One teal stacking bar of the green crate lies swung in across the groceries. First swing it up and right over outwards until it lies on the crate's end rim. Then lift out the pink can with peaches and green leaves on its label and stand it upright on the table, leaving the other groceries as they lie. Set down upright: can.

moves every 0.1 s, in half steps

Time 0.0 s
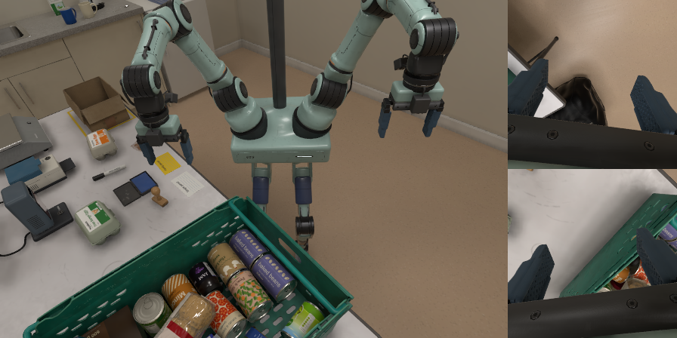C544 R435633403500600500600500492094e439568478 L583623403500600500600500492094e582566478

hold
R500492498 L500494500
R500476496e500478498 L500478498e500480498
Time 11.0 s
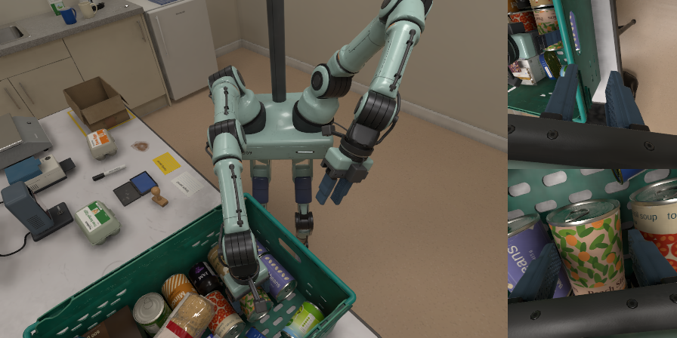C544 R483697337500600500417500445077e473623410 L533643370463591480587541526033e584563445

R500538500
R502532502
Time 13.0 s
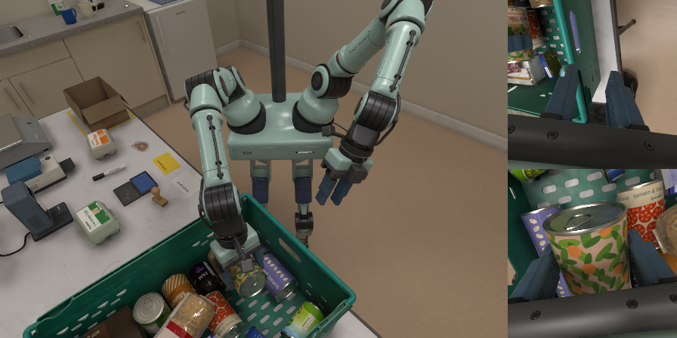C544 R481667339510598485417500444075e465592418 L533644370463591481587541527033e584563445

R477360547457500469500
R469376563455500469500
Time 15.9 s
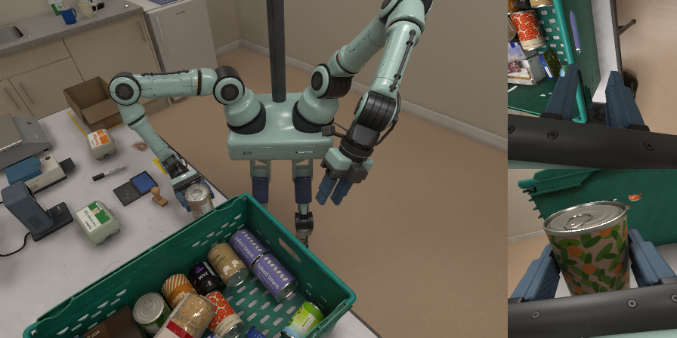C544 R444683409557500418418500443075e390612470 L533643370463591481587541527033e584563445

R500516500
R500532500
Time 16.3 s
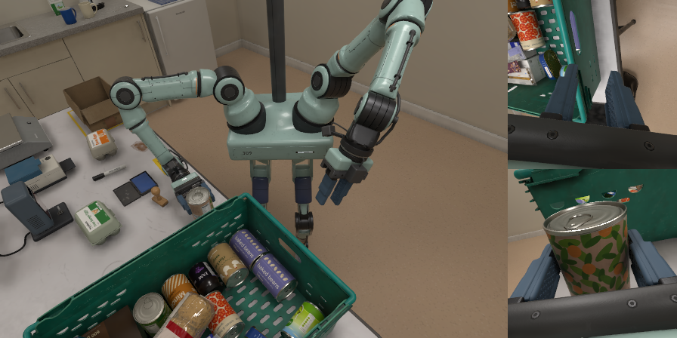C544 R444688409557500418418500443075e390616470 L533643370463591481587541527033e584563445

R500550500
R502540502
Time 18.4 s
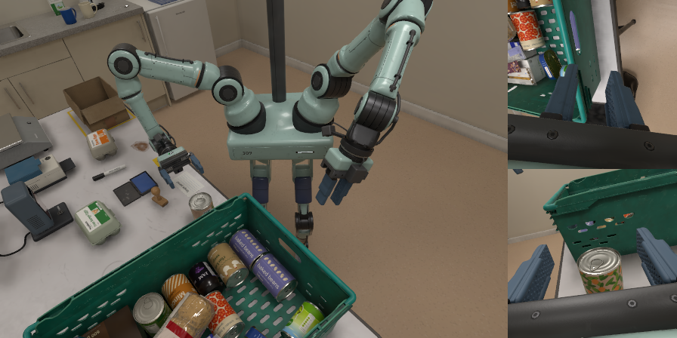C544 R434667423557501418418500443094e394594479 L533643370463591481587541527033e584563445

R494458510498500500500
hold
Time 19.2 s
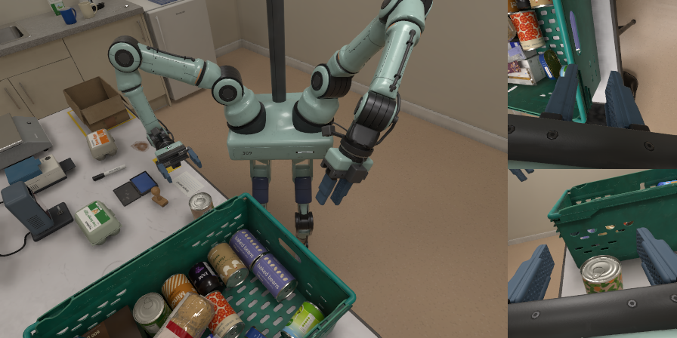C544 R433664424557500418418500443094e397589480 L533643370463591481587541527033e584563445

hold
hold
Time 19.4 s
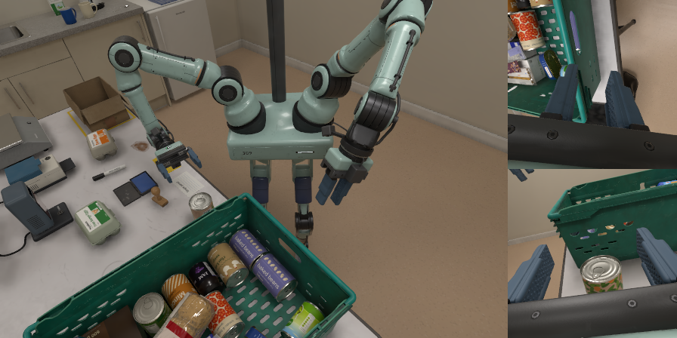C544 R433664424557500418418500443094e397589480 L533643370463591481587541527033e584563445

done
